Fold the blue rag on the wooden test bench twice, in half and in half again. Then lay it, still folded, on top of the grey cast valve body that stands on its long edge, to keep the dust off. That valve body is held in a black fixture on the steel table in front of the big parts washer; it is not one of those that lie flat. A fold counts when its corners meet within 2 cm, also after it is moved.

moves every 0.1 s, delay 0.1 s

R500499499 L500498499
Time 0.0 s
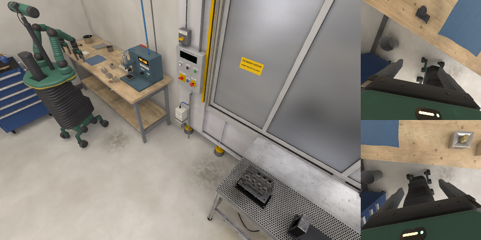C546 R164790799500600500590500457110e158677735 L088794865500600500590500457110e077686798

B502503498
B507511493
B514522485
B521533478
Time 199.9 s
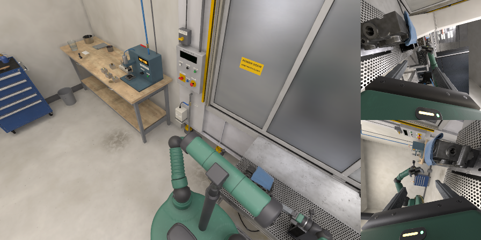C546 R642795356428509569534591524090e636779255 L594794399572513432478411460089e486737428

hold
hold
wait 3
L499499501
hold
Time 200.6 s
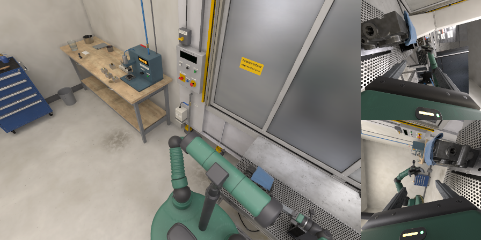C546 R642795356428509569534591524090e636779255 L594794399572512432478411460090e486737428

L499499500
hold
hold
hold
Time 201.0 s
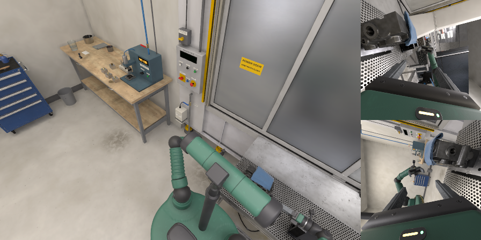C546 R642795356428509569534591524090e636779255 L594794399572512432478411460090e486737428

hold
hold
hold
hold
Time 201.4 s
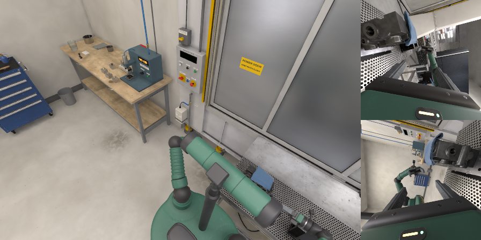C546 R642795356428509569534591524090e636779255 L594794399572512432478411460090e486737428

done
